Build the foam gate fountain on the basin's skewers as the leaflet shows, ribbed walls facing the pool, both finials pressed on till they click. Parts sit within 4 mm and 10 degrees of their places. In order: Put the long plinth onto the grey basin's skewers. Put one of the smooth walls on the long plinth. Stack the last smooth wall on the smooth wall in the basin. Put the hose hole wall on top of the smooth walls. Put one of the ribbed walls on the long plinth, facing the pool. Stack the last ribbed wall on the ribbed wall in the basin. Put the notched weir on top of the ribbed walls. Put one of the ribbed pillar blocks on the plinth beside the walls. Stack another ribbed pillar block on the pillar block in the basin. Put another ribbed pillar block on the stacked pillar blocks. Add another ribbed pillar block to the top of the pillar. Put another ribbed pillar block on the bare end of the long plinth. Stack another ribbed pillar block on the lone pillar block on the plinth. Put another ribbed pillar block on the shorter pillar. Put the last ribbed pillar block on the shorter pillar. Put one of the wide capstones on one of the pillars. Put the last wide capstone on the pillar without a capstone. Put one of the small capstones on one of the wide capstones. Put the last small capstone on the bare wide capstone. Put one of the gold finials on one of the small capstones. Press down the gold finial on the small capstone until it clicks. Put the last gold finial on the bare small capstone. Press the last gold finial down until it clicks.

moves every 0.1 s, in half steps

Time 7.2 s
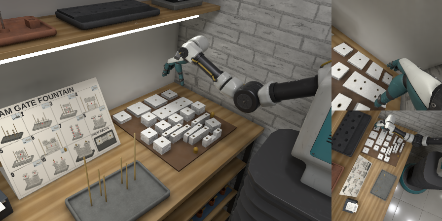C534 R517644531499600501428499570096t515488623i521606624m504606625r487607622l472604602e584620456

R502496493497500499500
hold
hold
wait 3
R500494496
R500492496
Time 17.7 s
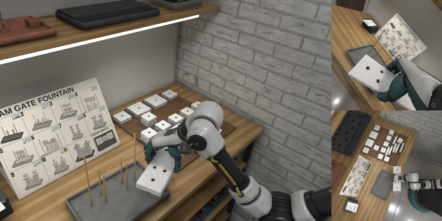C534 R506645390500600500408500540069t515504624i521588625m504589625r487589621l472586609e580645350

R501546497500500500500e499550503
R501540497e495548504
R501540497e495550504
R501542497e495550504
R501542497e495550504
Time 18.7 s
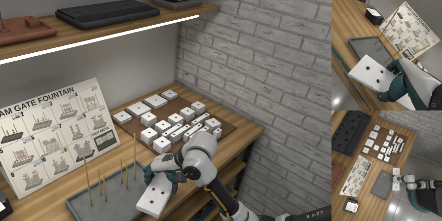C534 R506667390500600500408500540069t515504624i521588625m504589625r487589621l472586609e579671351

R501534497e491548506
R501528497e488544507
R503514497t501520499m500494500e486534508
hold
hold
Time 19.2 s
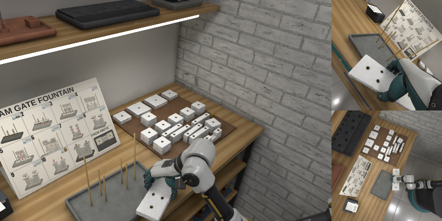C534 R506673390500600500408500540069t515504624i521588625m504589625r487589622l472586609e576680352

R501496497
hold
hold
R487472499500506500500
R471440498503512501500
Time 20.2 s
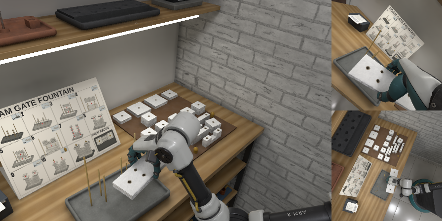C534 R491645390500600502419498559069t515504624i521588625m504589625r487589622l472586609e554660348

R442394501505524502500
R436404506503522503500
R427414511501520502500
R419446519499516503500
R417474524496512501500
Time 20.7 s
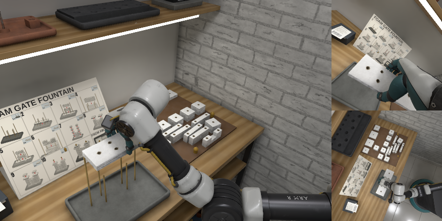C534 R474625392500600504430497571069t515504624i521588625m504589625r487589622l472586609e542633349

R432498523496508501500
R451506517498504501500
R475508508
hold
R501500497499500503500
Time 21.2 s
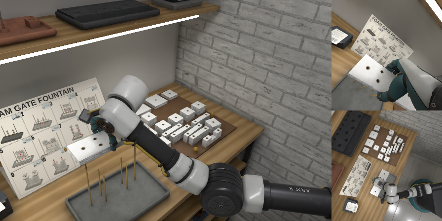C534 R463626396500600501433499574069t515504624i521588625m504589625r487589622l472586609e540622352

hold
hold
hold
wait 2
R501502497
R501510497
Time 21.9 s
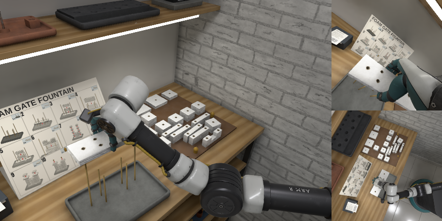C534 R463627396499600501433499574069t515504624i521588625m504589625r487589622l472586609e540623352

R499518498
R499520498
R501522497
R503528497
R503542497
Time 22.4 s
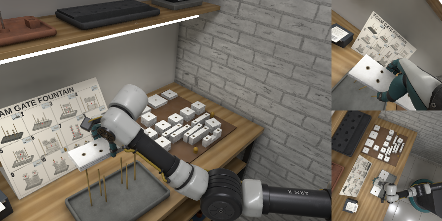C534 R463633396500600501433499574069t515504624i521588625m504589625r487589621l472586609e541628351

R501558497
R501572497
R501572497
R501566497
R503550497
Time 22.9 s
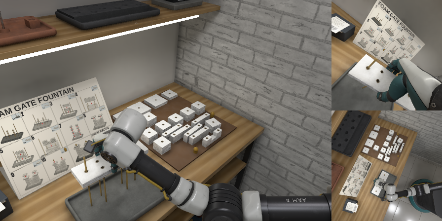C534 R462650396500600501433499574069t515504624i521588625m504589625r487589621l472586609e544640350

R503546497
R501550497
R501560497
R502570499
R502574499
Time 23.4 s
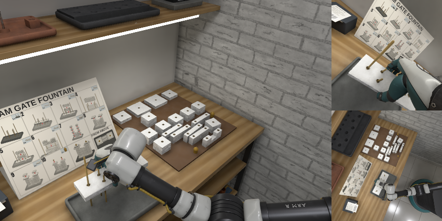C534 R463666396500600501433499574069t515504624i521588625m504589625r487589621l472586609e548648349

R501568497
R501560497
R501548497
R503542497
R503536497
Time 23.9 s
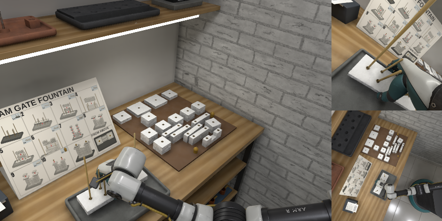C534 R463681396500600501433499574069t516504624i521588625m504588625r487589621l472586609e551655348

R501526497
R501512497
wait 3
Rt500512500i500494500m500497500r500498500
Rt500501500i500499500m500499500r500499500
Rt500498500i500502500m500502500r500502500l500502500
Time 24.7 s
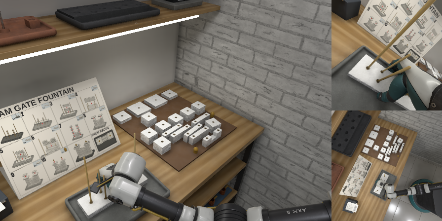C534 R463685396500600501433499574070t515503624i521588625m504589626r487589621l472586609e552656348

Rt500497500i500504500m500504500r500504500l500503500
Rt500495500i500507500m500506500r500507500l501506499
Rl500510497
Rt500499500i500503500l500507498
hold
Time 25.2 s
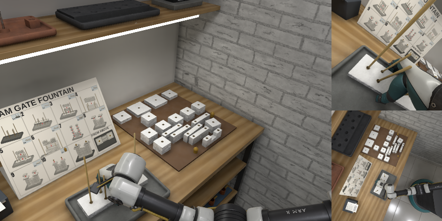C534 R463685396500600501433499574083t515497624i521596625m504595626r487596622l472596606e552656348

R502488499i500499500
R502470499
R501456497
R501450497
R503450497
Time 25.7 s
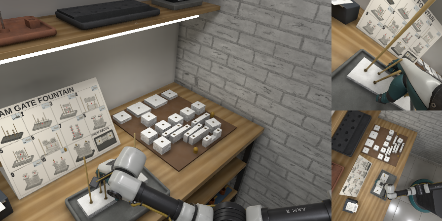C534 R463679396499600501433499574082t515498624i521595625m504595626r487596621l472596606e550654348

R503440501
R506428504501500497500
R514412514
R525400525502498495500
R537402539502498495500
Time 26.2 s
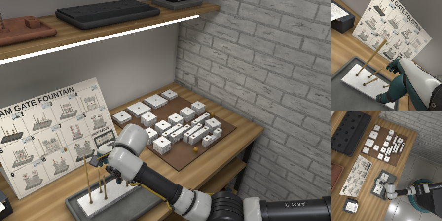C534 R465660399501600502432500574082t515498624i521595625m504595626r487596621l472596606e547646351

R552416550499498496500
R571438560496500501500
R581468565496500506500
R584502566495502509500
R572536562
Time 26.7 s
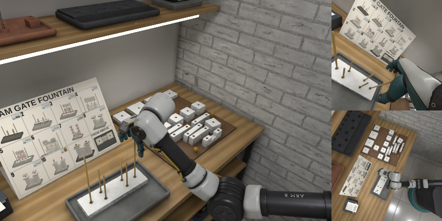C534 R480647414500600500432500573082t515498624i521595625m504595626r487596621l472596606e552649365

R551570549
R533586534504502499500
R521584520505502496500
R513558510
R508528503
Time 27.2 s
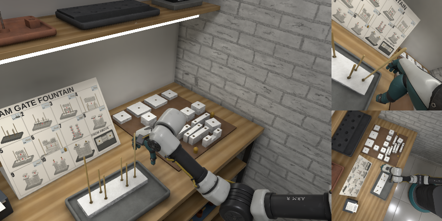C534 R490667424500600500433500574082t515498624i521595625m504595626r487596621l472596606e564662370

hold
hold
hold
Rt500499500i500502500
Rt500492499i500510497m500505498r500502500
Rt499480495i500522491m500515495r500511497l500506497
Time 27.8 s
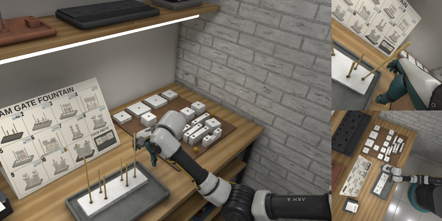C534 R491668425500600501433500574092t515493624i521602624m504598624r487597621l472597606e564662370

Rt499472487i500527486m500526489r500523491l500512493
Rt501475484i500523485m500525487r500525488l498523483
Rt499486488i500514490r500522487l497522481
Rt500494493i500506495m500510493r500513491
hold
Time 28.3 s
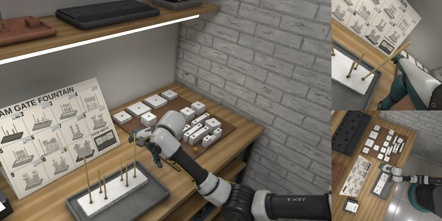C534 R491668425500600501433500574096t515464607i521629607m504628610r487629606l469622587e564662370

Rl500503496
R507496506502492499500t500506506i500489509m500489509r500489509l502495505
R522498524506478500500t500512510i500488510
R538500543510462498500i500492507m500493506r500493506l501497503
R550502558512450497500t500503502i500500499m500501499r500497503l500498502
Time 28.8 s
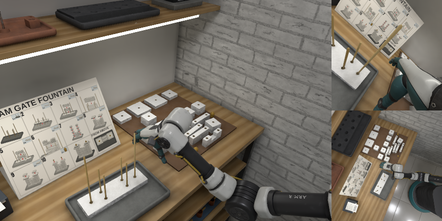C534 R495669431500600506420497560096t515475616i521619616m504620617r487620613l472616593e569664376

R556502566512444497500t500496497i500498501m500499501
R558502565512442497500t500498499r500498501
R559502563514442499500t500501500m500497502
R562500564514440499500t500503502
R562500564514442499500t500503502
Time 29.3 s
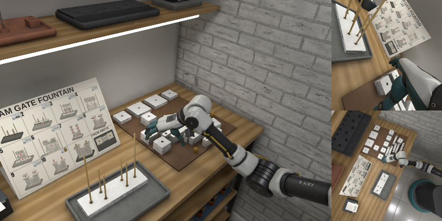C534 R510670449497598517401495512096t515475615i521617617m504618618r487618615l472615594e590661397

R562500566515442500500t500505502i500497502m500498501
R564504565515442500500t500501500i500500501m500500501
R566504564514442503500i500501500m500501500
R570502563517442504500t500499500m500501500
R572502562517442506500
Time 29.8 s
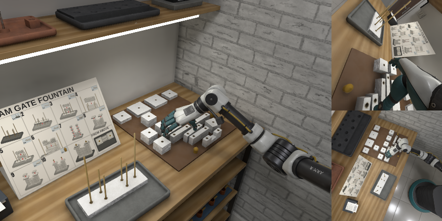C534 R526672467484595526408495460096t515477616i521617617m504618619r487618615l472615594e606649410

R572504558519444505500
R574504557520446507500
R568504548520452507500
R554502533516462507500
R537500518512474504500
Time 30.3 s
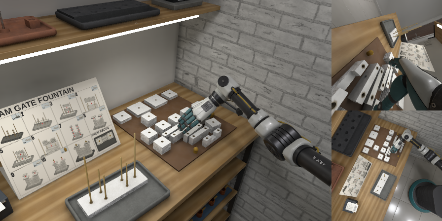C534 R541674481465589530433498426096t515477617i521618617m504618619r487618615l472615594e605637414

R519498503507488502500
hold
hold
R502494495
hold
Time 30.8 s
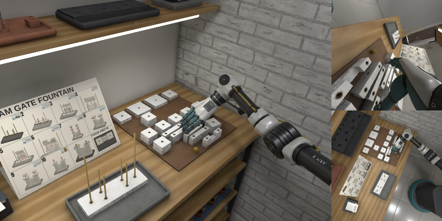C534 R542674482464588531435500424096t515477617i521618617m504618619r487618615l472615594e604635415

hold
hold
hold
R503496490
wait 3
R504508494
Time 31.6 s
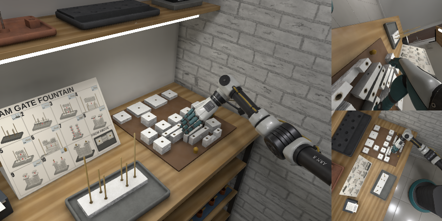C534 R542674481464588531435500424096t515477617i521618617m504618619r487618615l472615594e605636415

R506522493
R506532493
R504530494
R504526494
R502518495
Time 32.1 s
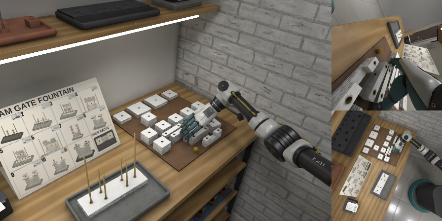C534 R543681481464588530435500424096t515477617i521618617m504618619r487618615l472615594e605638414

R502508495
hold
hold
Rt500502502i500494504m500494504r500495503l500495504
Rt500505503
Ri500493504m500494503r500495503l500495504
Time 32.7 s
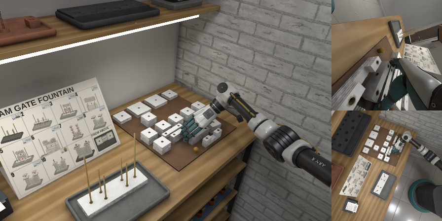C534 R542683481464588531435500424096t515478618i521613620m504614622r487615617l472610598e604638414

Ri500495502m500495502r500496503l500497502
Rr500496503
Rt500500499i500497501m500499500r500493503l500495503
Rt500504501i500497501m500499500
hold
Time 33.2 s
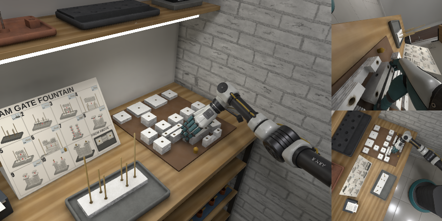C534 R542683481464588531435500424096t515481619i521609622m504610623r487607621l472604602e604638414

Rt500505502i500496502m500497501r500498501l500498501
Rt499504501
Rm500496501r501497501l500499501
Ri499497501r501498501
Ri499498501
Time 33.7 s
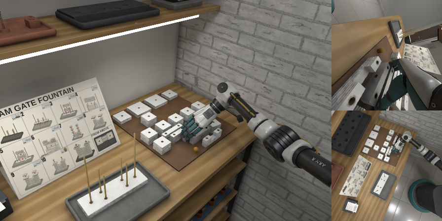C534 R542683481464588530435500424096t516484620i522607623m503610623r487607621l472602603e604638414

R502486493m501496501
R502472493
R502456495
R502446495
R504440494
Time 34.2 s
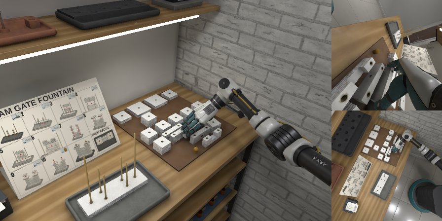C534 R542676481464588531435500424096t515483620i522607624m504610624r487607622l472602604e606637415

R504448494t498503501i499500500r502498500
R502464495
hold
hold
hold
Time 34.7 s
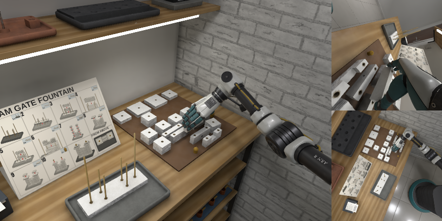C534 R542669481465588531435500424096t515483620i522607624m504610624r487607621l472602604e606635415

hold
R490496469500492500500
R478496444499484498500
R468496418499476498500
R462498403500472500500t500503501m501495501
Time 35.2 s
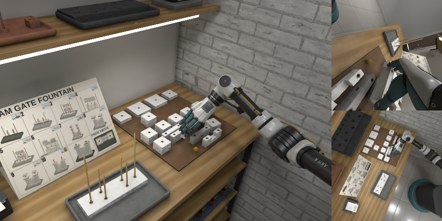C534 R538669472462589527442500418096t515484620i522607624m504610624r488607621l472602604e610639415

R460502393500472500500
R461506395500474500500
R468512414499478503500
R477522436499482503500
R489534466
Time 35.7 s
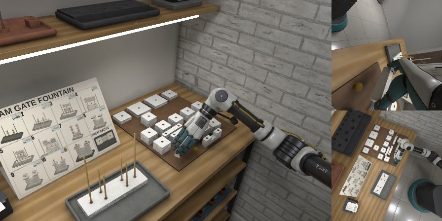C534 R529674448457588518462501408096t515484620i522607624m504610624r488607621l472602604e615646412

R497544486
R501542497498500501500
R504536499m500497501
R501518497t500501500m500499500r500499500
Rt500499499i500501499m500501499r500501499l500501500
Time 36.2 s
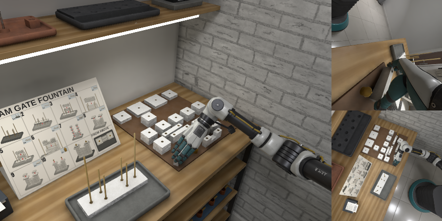C534 R529683447457588517462499407096t516483620i522607624m504611624r487607621l472602604e615650410

Rt499496498i500504498m500503498r500504498l500502499
Rt499495498i500509496m500505497r500505497l500504497
Rt503492496i500514493m500507495r500509494l500514490
Rt501496498i500508494r500508495
Rt499499499i500505496
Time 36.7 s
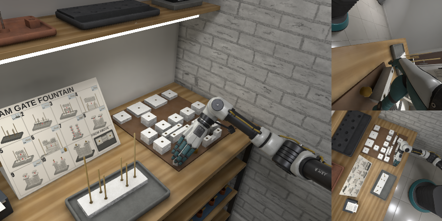C534 R529683447457589517462500407096t517475616i521616619m504618619r487616615l472613596e614650410

hold
Rt499500500i500502499
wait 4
R502496499
hold
hold
R501496497
hold
R501494497
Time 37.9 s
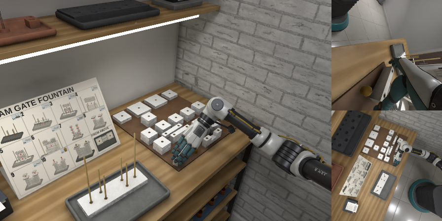C534 R529683448457589517462500407096t515476616i522618617m504619618r487618614l472616594e614650410

R501478497
R501462497
R501452497
R503456497
R503470497
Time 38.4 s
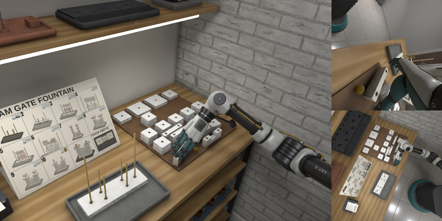C534 R529675448457589517462500407096t515476616i522618617m504619618r487618614l472616594e614647412

hold
R501494497
hold
hold
Rt500501501i500498501m500499501r500499501
Rt500504503i501494504m501496503r500482503l500492506
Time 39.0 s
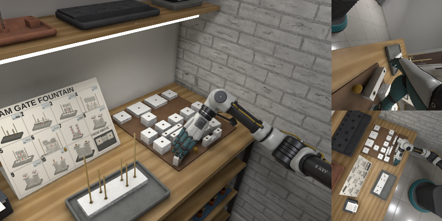C534 R529674448457588517462500407096t515476617i522617618m504618618r487617615l472615594e614647412

Rt502508505i502490506m502492505r501439492l502463513
Rt502510505i502490505m502490506r502427464l506432495
Rt500508503i501493503m501492504r502449449l507436464
Rt499505502r502483462l504464456
Rr501498488l502493471
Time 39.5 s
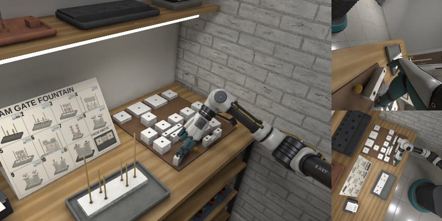C534 R529674448457589517462500407096t515487623i524606624m506607625r490541568l479538566e614647412

Rr500500498l500500490
Rr500500498l500501497
Rr500500498l500500498
Rr500500498
hold
R501496497500502500500t500511502i500492502m500493501
R499492496497514497500t500517501i500484501m500487500
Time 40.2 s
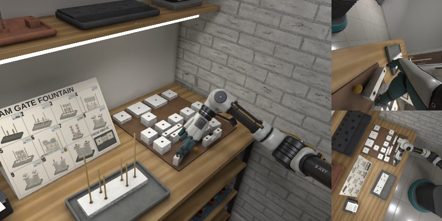C534 R529674448457589518461499408093t515494624i524601625m506603625r490540566l478539559e614647412

R496488495491530495500i500485501m501487500
R493484494486542492500t500510500i500489500m501488500
R491486495484552491500t499514500i500489500m500488500
R490488495484554491500t500515500i500489500m500488500
R491492495484556491500t500512500i500489500m500488500
